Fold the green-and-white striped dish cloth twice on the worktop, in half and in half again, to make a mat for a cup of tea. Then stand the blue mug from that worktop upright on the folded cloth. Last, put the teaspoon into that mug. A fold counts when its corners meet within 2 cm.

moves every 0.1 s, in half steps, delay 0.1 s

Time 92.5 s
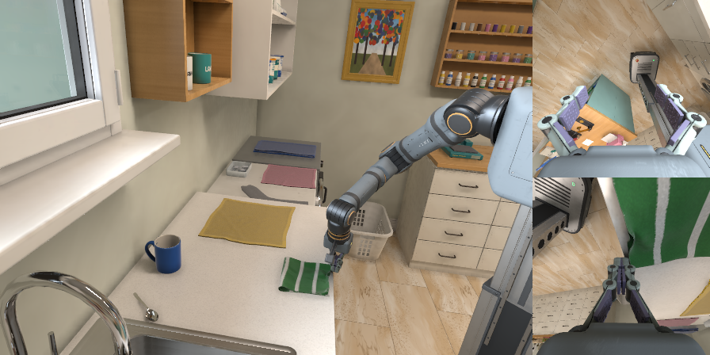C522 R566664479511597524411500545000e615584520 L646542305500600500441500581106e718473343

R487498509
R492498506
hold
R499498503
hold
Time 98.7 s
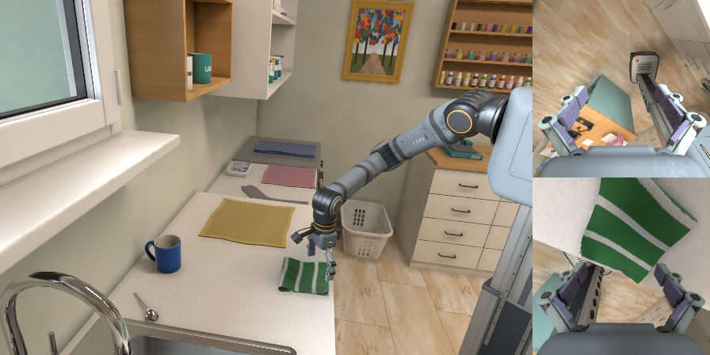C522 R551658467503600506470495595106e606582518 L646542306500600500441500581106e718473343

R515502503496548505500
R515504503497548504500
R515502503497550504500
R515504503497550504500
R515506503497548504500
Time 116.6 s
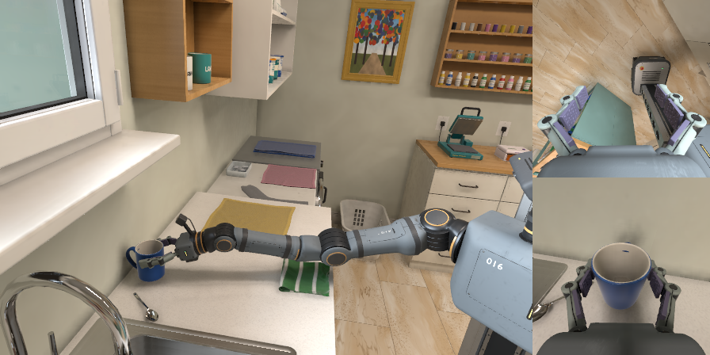C522 R425647461404528497497500600078e561639469 L646625306500600500441501581106e718557343

R504426500e499438498 L504432500e493438504
R504432500e499438498 L503436501e492440502
R504438500e499440498 L504440500e494442501
R504438500e499442498 L504442500e493442499
R504440500e499442498 L504446500e495444498
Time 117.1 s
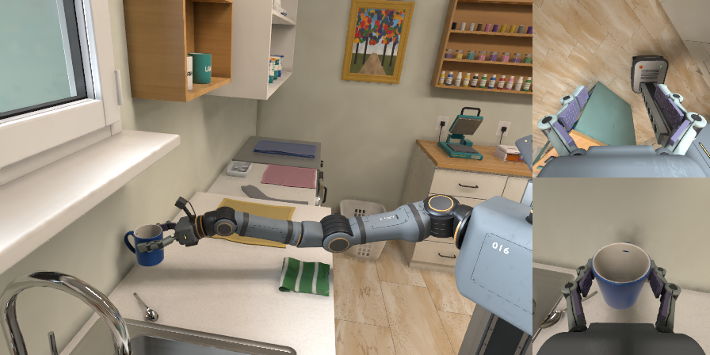C522 R425634461404528497497500600078e561628469 L646612306500600500441500581106e718546344

R504442500e499442498 L504448500e495444498
R507440501e499442498 L504446500e495444498
R506438499e499442498 L504442500e493442499
R506438499e499442498 L504442498e493442499
R504442500e498442496 L504446500e495444498
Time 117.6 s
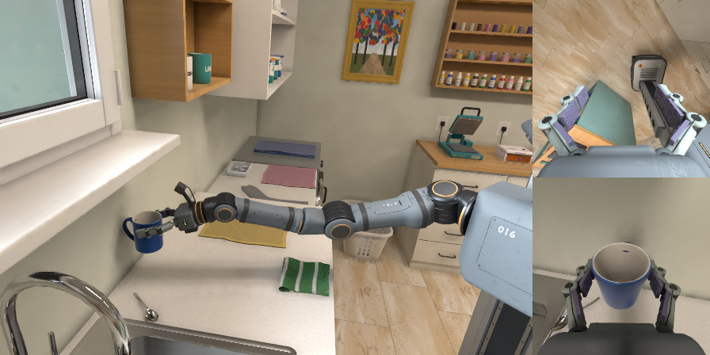C522 R425622461404528497497500600078e561617469 L646601306500600500441500581106e718535344

R504444500e499442498 L504448500e494446497
R504442500e499442498 L504448500e495444498
R506440499e499442498 L504444500e495444498
R507440501e499442498 L504444500e495442498
R507440501e499440498 L504444500e495442498
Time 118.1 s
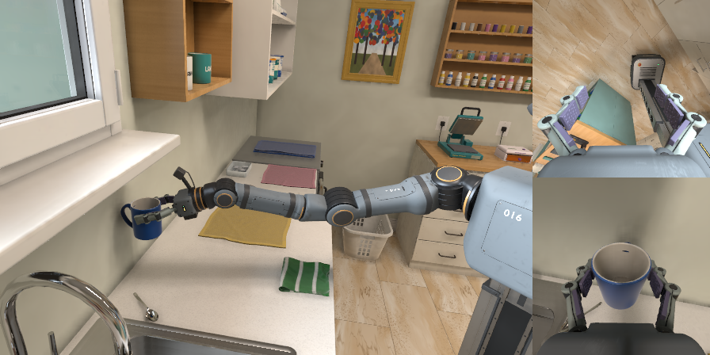C522 R425612461404528497497500600078e561606469 L646591306500600500441500581106e718524344

R505438502e499438498 L504442500e493440499
R504436500e498438496 L504442500e493440499
R506438499e498440496 L504442500e493442499
R506440499e499442498 L504446500e495442498
R506448499e501444497 L504452500e495446494
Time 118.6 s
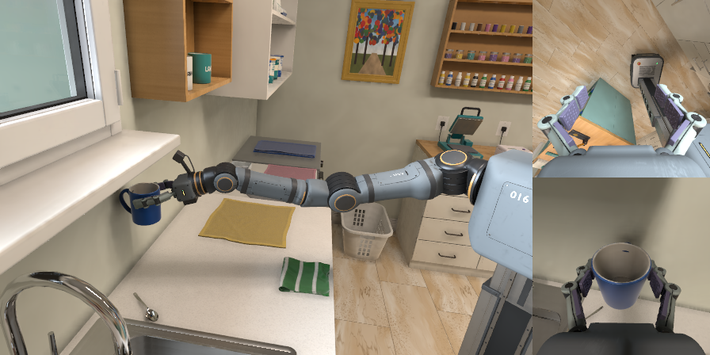C522 R425600461404528497497500600078e561594469 L646579306500600500441500581106e718513344

R507458501e501450497 L504464500e495454491
R507472501 L504476500
hold
hold
R504494500
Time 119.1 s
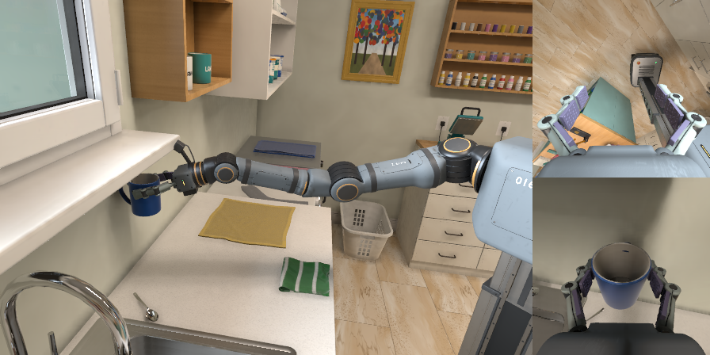C522 R425595461404528497497500600078e561587469 L646574306500600500441500581106e718505343

hold
hold
L506498499
R509494500
R521498501
R538506503501502502500
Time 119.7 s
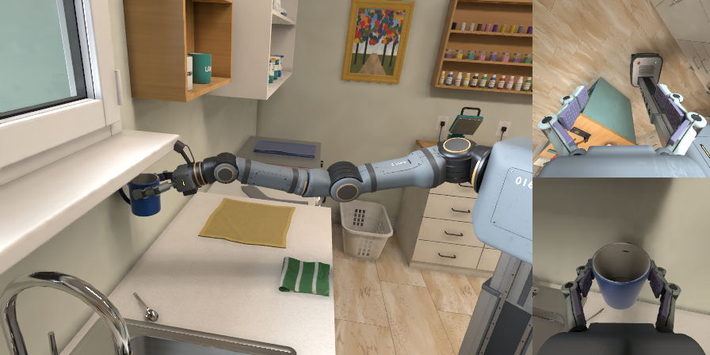C522 R425595461404528497497500600078e561586469 L646574306500600500441500581106e719505343

R569520507501506502500
R600532511501508502500
R624542512501510502500
R636544510501510502500
R640546508498512501500
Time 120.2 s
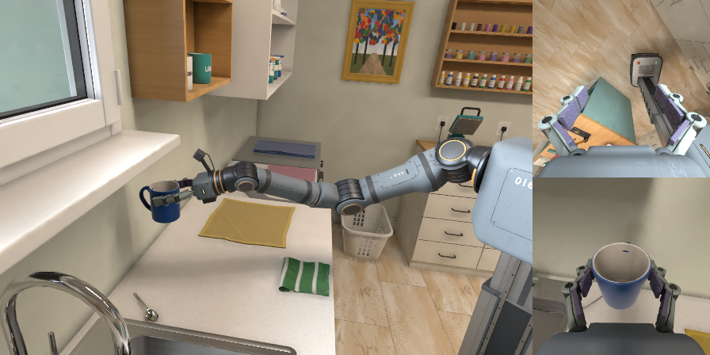C522 R440601463404528502502500600078e570603481 L646573306500600500441500581106e718505343

R640548508500512500500
R640550508500512500500
R640550508500512500500
R639550511500512500500
R639550511500512500500
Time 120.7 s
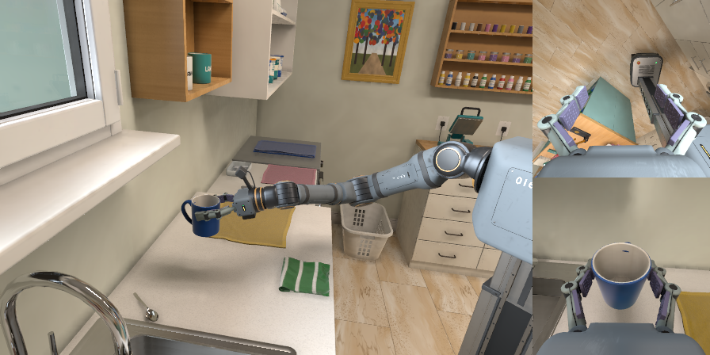C522 R468611464404527510510500599078e585609505 L646574306500600500441500581106e718504343

R639550511500512500500
R639550511500514500500
R640548513500514500500
R638548513500514500500
R638548513502514499500
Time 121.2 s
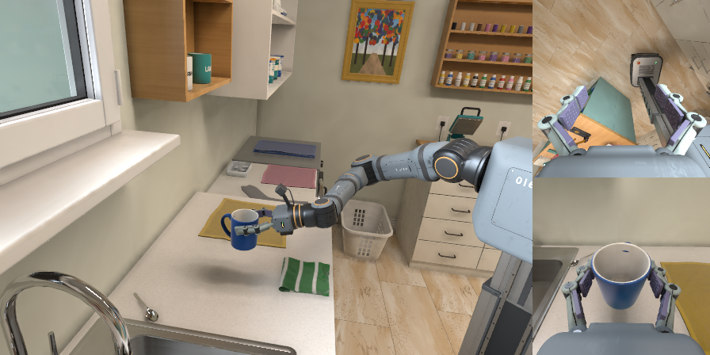C522 R495622466405527518519500598078e593597522 L646573306500600500441500581106e718504343

R638550513500514500500
R641550514500514500500
R639550515500512500500
R636550514500512500500
R629552514501512502500
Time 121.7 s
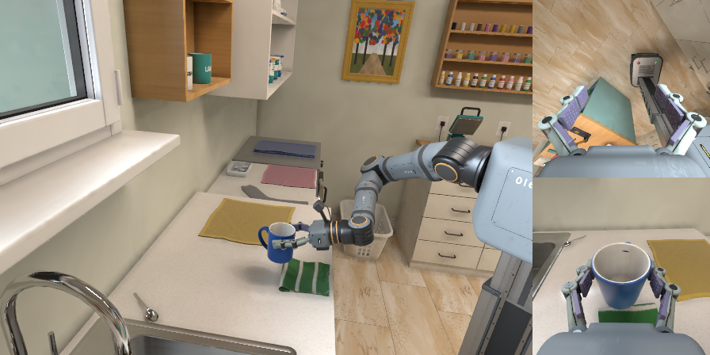C522 R522633468407527525526500596078e604599527 L646573306500600500441500581106e718504343

R606560512501512502500
R580566510
R546566505
R523560501
R507544501
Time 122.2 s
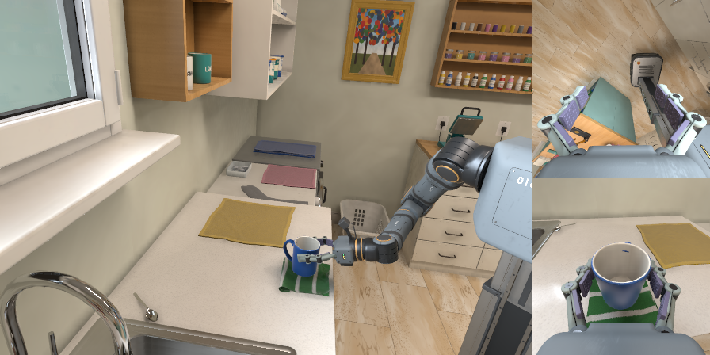C522 R539645470409526531532500595078e639621517 L647574305500600500441500581106e718504343

R504528503
hold
hold
R503498501500502500500
hold
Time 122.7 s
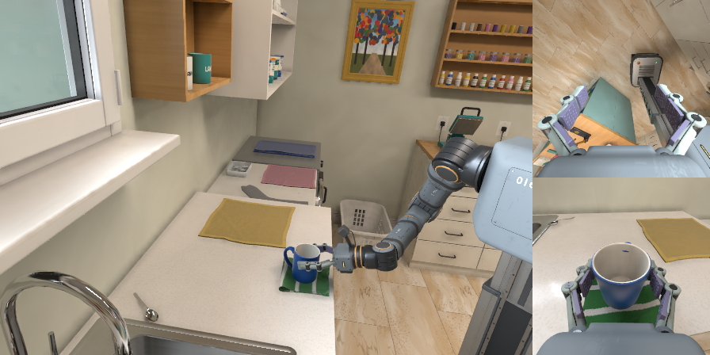C522 R540650470409527531532500595078e645624513 L646573306500600500441500581106e718504343

hold
hold
R503498501500500500528
hold
hold
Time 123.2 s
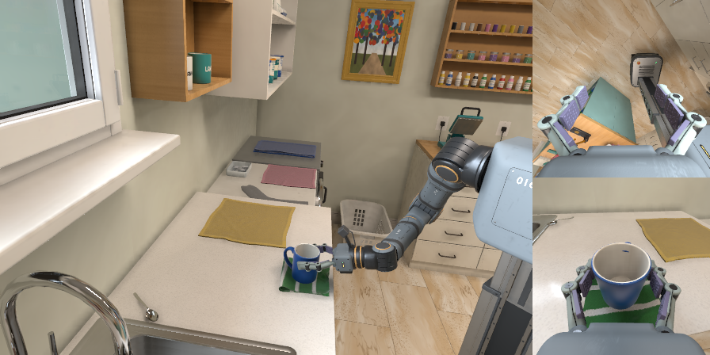C522 R540650470409527532533500594078e645624512 L646574305500600500441500581106e718504343

hold
hold
hold
hold
hold
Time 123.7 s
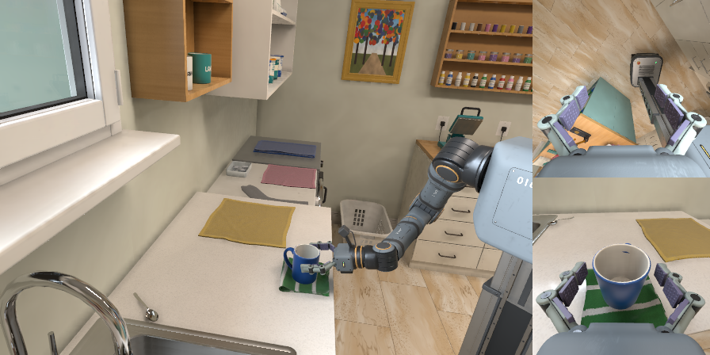C522 R540650470409527532533500594106e645624512 L646574305500600500441500581106e718504343

hold
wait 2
R501498502
R499498503
hold
hold
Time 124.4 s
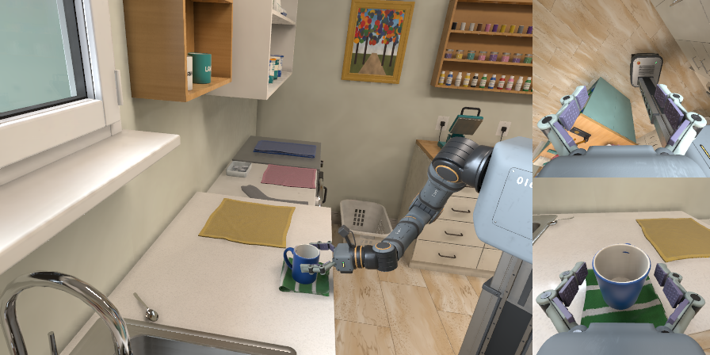C522 R540650470409527532533500594106e645624512 L646574305500600500441500581106e718504343

hold
R511494499
R526488493
R551476485
R567466476500498500495
R561456470504496500500
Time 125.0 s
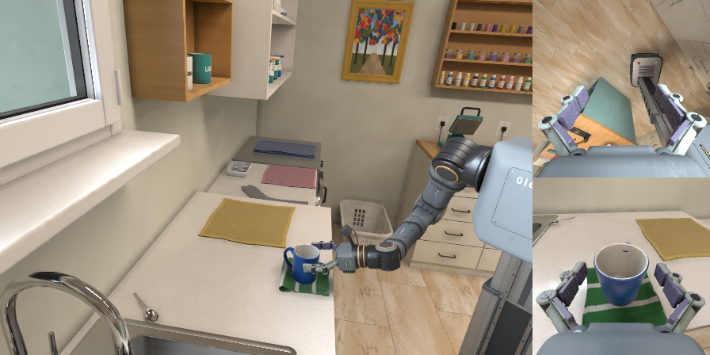C522 R542649469409527532533500594106e649625510 L646574306500600500441500581106e718504343

R537450467511494499483
R488448464522488495500
R444450462530484493475
R408452462536480490500
R393456464539478489486
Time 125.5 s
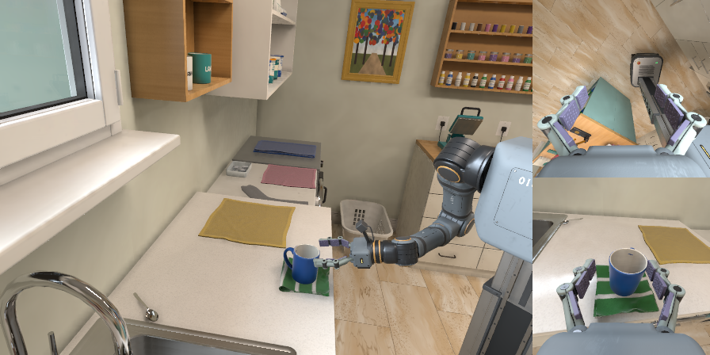C522 R547640462408526529528490596078e661628498 L647574305500600500441500581106e718504343

R388458464541478488500
R389460461542478489480
R391462460542478489500
R392464457540478490480
R390466458542478489500
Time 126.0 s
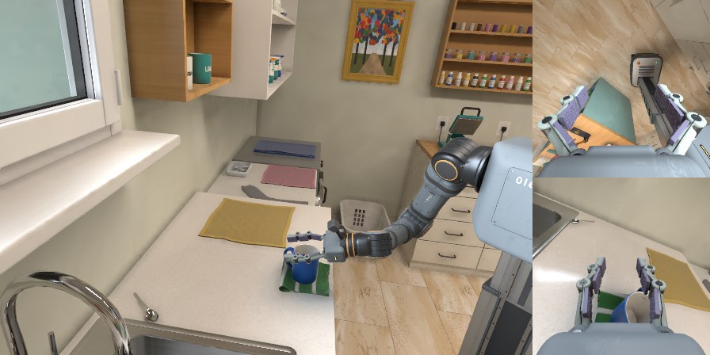C522 R525632454406526523512462592051e631633501 L646573306500600500441500581106e718504343

R389470461539476489480
R389472461541476488500
R391472460539476489480
R391474460542476489500
R392476457540476490486
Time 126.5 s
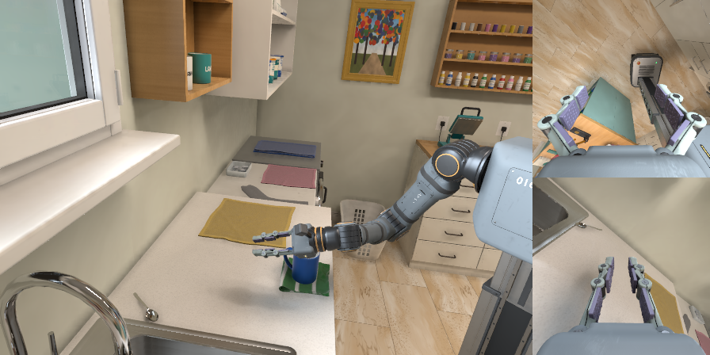C522 R502626446405528517495437577020e610632493 L646574305500600500441500581106e718504343

R390478458542476489500
R392480457539478489492
R390482458539478489500
R392484457539476489500
R392484457542476489500
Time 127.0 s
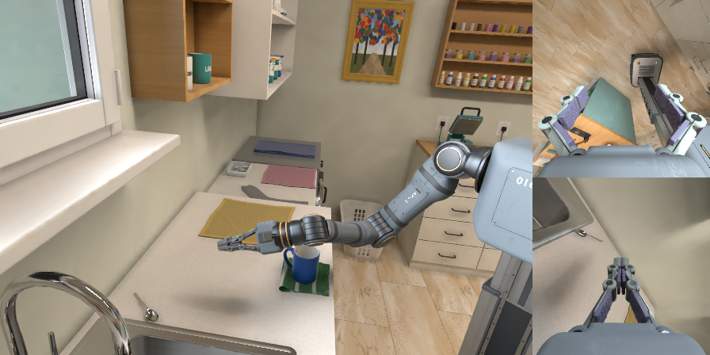C522 R480622437406532511479419555000e595629479 L646574305500600500441500581106e718504343

R392486457542476489500
R392490457542476489500
R394494456539476489500
R396498457539476489500
R403500461537478489500
